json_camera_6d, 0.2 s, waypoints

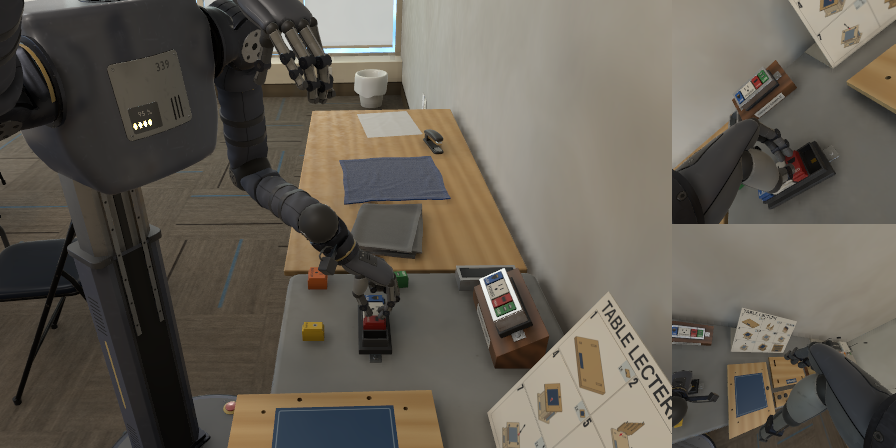R -59 -187 737, 2 87 50, 79 29 -54, 96, tips 15 -12 123, 21 106 124, 4 106 125, -13 107 122, -28 104 102. L 77 173 1107, 3 86 51, -100 1 3, 9, tips 15 -36 123, 23 -60 125, 6 -60 124, -10 -40 66, -22 -39 59. Base. Camera 1517, -2 -87 -50
{"right": {"position": [-0.059, -0.187, 0.737], "rotation": [0.613, -0.408, 0.676, 0.790, 0.292, -0.540], "gripper": 0.096, "thumb": [0.015, -0.012, 0.123], "index": [0.021, 0.106, 0.124], "middle": [0.004, 0.106, 0.125], "ring": [-0.013, 0.107, 0.122], "little": [-0.028, 0.104, 0.102]}, "left": {"position": [0.077, 0.173, 1.107], "rotation": [-0.015, 0.506, -0.862, -1.000, 0.014, 0.026], "gripper": 0.009, "thumb": [0.015, -0.036, 0.123], "index": [0.023, -0.060, 0.125], "middle": [0.006, -0.060, 0.124], "ring": [-0.010, -0.040, 0.066], "little": [-0.022, -0.039, 0.059]}, "base": [0.000, 0.000, 0.000]}

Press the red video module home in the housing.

{"right": {"position": [-0.059, -0.186, 0.737], "rotation": [0.613, -0.408, 0.676, 0.790, 0.292, -0.540], "gripper": 0.096, "thumb": [0.015, -0.012, 0.123], "index": [0.021, 0.106, 0.124], "middle": [0.004, 0.106, 0.125], "ring": [-0.013, 0.107, 0.122], "little": [-0.028, 0.104, 0.102]}, "left": {"position": [0.077, 0.177, 1.110], "rotation": [-0.015, 0.506, -0.862, -1.000, 0.014, 0.025], "gripper": 0.015, "thumb": [0.015, -0.032, 0.124], "index": [0.023, -0.061, 0.125], "middle": [0.006, -0.061, 0.124], "ring": [-0.010, -0.040, 0.066], "little": [-0.021, -0.039, 0.059]}, "base": [0.000, 0.000, 0.000]}
